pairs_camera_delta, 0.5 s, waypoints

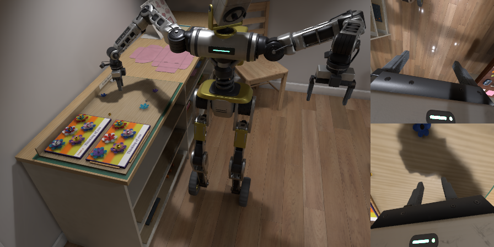R -381 -219 1678, 5 78 63, -5 -63 78, 44. L 509 -88 1022, 4 77 63, 95 15 -25, 110. Base. Camera 949, -4 -77 -63

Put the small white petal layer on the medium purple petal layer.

R: position x=-58 y=-79 z=+137 rotation rx=+1.5 ry=+20.1 rz=+16.3 | L: position x=+0 y=+0 z=+0
